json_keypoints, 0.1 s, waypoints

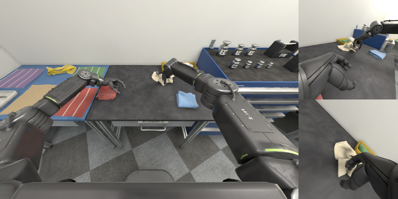R 727 -115 852, -5 0 -100, 100 0 -5, 35, tips 13 15 104, 20 63 105, 5 63 105, -8 34 55, -18 33 51. L 583 177 901, -38 -67 -64, -87 50 0, 37, tips 13 -15 104, 20 -64 106, 5 -64 105, -8 -34 55, -18 -33 50. Base. Head 0 50. Camera 132 1 1347, 64 0 -77, 0 -100 0
{"right": {"points": [732.8, -114.5, 971.5, 699.2, -114.8, 853.1, 754.3, -114.5, 850.3], "thumb": [12.6, 15.4, 104.4], "index": [20.0, 63.2, 105.1], "middle": [5.3, 63.3, 105.2], "ring": [-8.3, 33.9, 55.3], "little": [-18.1, 32.7, 50.5]}, "left": {"points": [628.8, 257.2, 978.3, 558.6, 191.4, 901.2, 607.8, 163.2, 901.3], "thumb": [12.7, -14.7, 104.5], "index": [20.2, -63.7, 105.6], "middle": [5.1, -64.1, 105.0], "ring": [-8.4, -33.7, 55.3], "little": [-17.9, -32.8, 49.9]}, "base": [0.0, 0.0, 0.000], "head": [-0.001, 0.874]}

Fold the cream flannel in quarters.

{"right": {"points": [734.7, -114.8, 952.6, 701.0, -114.5, 834.3, 755.4, -114.5, 831.3], "thumb": [12.7, 15.3, 104.4], "index": [20.1, 63.3, 105.1], "middle": [5.2, 63.5, 105.3], "ring": [-8.4, 33.2, 55.2], "little": [-17.8, 32.8, 50.8]}, "left": {"points": [628.9, 256.9, 977.7, 558.8, 191.2, 900.4, 608.1, 163.0, 900.6], "thumb": [12.8, -14.4, 104.5], "middle": [5.1, -63.4, 104.4], "ring": [-8.4, -33.7, 55.1], "little": [-17.3, -32.9, 49.0]}, "base": [0.0, 0.8, 0.000], "head": [0.001, 0.874]}
